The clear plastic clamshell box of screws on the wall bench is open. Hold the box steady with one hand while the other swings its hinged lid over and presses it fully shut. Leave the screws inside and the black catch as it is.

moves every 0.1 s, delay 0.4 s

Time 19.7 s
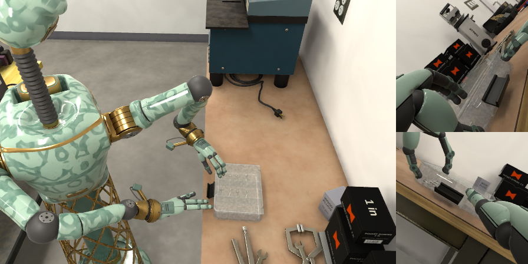C544 R490720391537586535592462495024t547587563i522618584m504629585e411670347 L514707418536584460444554563044t513488605i518432606m504430605e501635433

Li500503500m500507501
R502500499m499500500 L499503500503499499500i500504500
R505500498 L499503500505498497500m500508500
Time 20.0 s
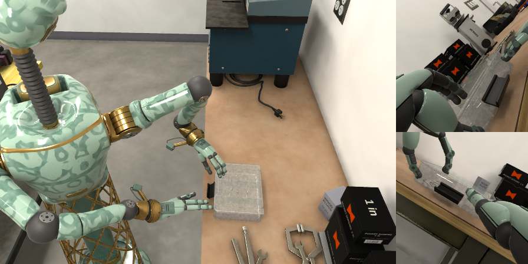C544 R490720391537586535592462495024t547587563i522618584m504629585e411670347 L514707417536584460445554563044t513488605i518433605m503431605e501635433

R509500498m499500500e502506506 L499504500505497496500
R511500497e501511507 L499504500505497496500m500509499
R510500498e500514507 L499503500505496497500
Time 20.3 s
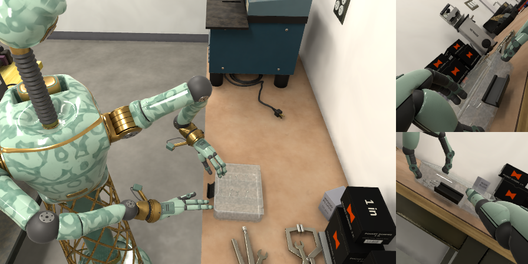C544 R491720391537586535592462495024t547587563i522618584m504629585e412670348 L514706417537584460445554563043t513488605i518433605m503431605e501635433

R507500499m498500499e499515507 L500503500504495498500m501510499
R497499500e495513500 L506503503503494499500i501506500
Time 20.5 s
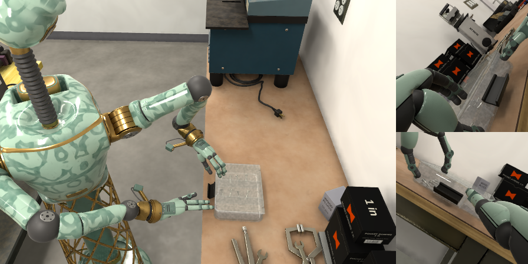C544 R492720390538586535592461496024t547587563i522618584m505629586e412671349 L514706418541584464446554564043t513488605i518433605m503431606e501635433

R487499502 L512503506502492500500m501510498
R480497504 L519504509501490501500
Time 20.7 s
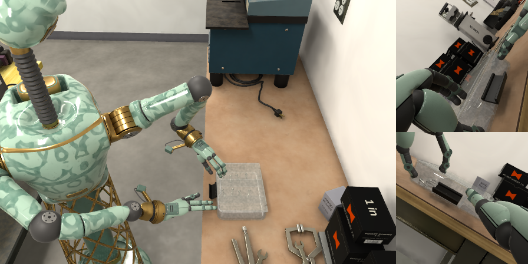C544 R495720389538586535592462495023t547587563i522618584m505628587e412674350 L515707418545583467446555564044t513488605i517432605m503431606e501635433

R477495504m500501500 L524504511501488501500
R473492502 L527504512501488501500t500499500i499504500m500506499
